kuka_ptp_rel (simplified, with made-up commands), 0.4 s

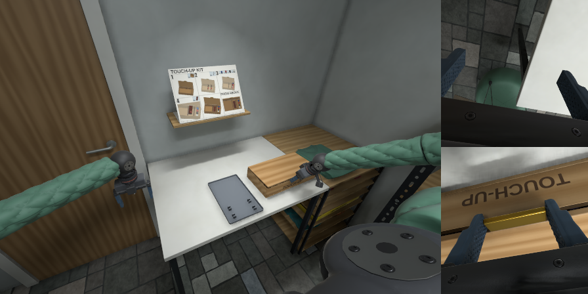R joints 54 102 -93 100 81 -23 16, 502 -848 89, 47 -7 -88, 16 99 0, 70. L joints 74 20 -87 90 75 -87 -121, 787 -64 162, 0 0 -100, -18 -98 0, 110. Torso joints 801. Base. Head -35 32. Camera 135 -59 781, 69 -48 -54, -57 -82 0

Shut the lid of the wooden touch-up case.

R: PTP_REL {A1 -0.32, A2 -0.25, A3 -0.64, A4 -0.30, A5 -0.57, A6 1.97, A7 0.60}
R: GRIP(65.8)
